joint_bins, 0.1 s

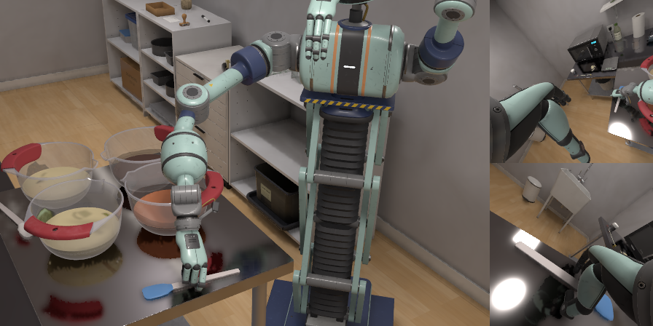R joints 76 37 -100 56 92 -31 -16, 717 -298 -3, 6 -13 -99, 85 53 -2, 23, tips 16 20 106, 17 73 107, 6 43 74, -10 40 66. L joints 136 8 -84 85 98 -98 78, 449 -67 542, 0 0 -100, -100 0 0, 96, tips 15 12 123, 21 -106 124, 4 -106 125, -13 -107 122. Torso joints 506. Camera 1859 98 988, -86 -20 -47, -23 97 1

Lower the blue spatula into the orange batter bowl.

128 128 129 127 129 128 126 61 128 128 128 128 128 128 128 128 128 128 128 128 128 128 128 128 128 128 128 255 128 128 128 128 128 128 128 128 128 128 128 128 128
